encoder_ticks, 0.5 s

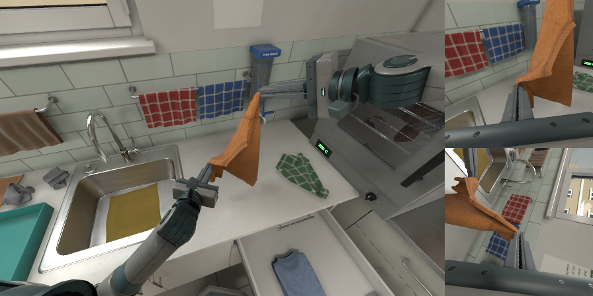R joints 134 45 -132 128 14 -10 8, 596 -47 1401, 50 78 -37, 17 33 93, 3. L joints 1 17 -38 144 -28 -73 34, 524 112 1130, 95 -10 -29, -11 -99 -1, 2. Torso joints 901. Base. Head 8 45. Camera 135 10 1629, 70 10 -71, 14 -99 0
3568,2563,549,3508,2202,1935,2140,3,2061,2244,1611,3687,1735,1218,2434,2,901,0,0,2048,2139,2559

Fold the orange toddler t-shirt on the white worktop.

3568,2556,544,3496,2203,1943,2139,5,2071,2247,1617,3683,1748,1215,2433,0,901,0,0,2048,2138,2560
